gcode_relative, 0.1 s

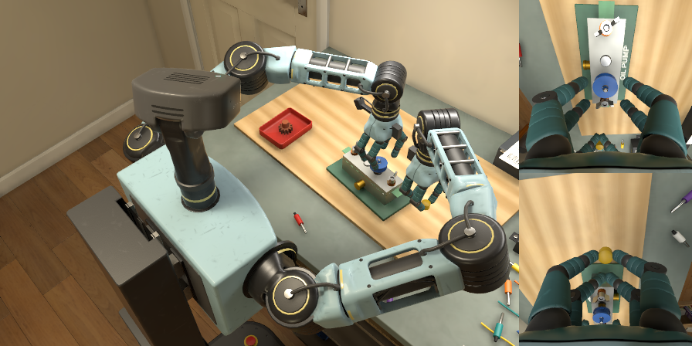R 500 -164 123, 0 0 -100, -100 9 0, 16, tips 19 -16 130, 19 16 130, -19 7 130, -19 -6 130. L 523 -20 137, 0 0 -100, 100 -8 0, 46, tips 19 31 131, 19 -31 131, -19 -31 131, -19 31 131. Base. Camera -168 -531 1033, 37 56 -75, 77 -63 -9

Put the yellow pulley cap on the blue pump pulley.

T1 G91 G1 X2.5 Y2.0 Z5.0 A0.0 B0.0 C0.0 S0.8
T1 M100 (middle) 0.0 -1.1 0.0
T1 M100 (ring) 0.0 1.1 0.0
T2 G91 G1 X0.1 Y0.4 Z-0.1 A0.0 B0.0 C0.0 S46.4
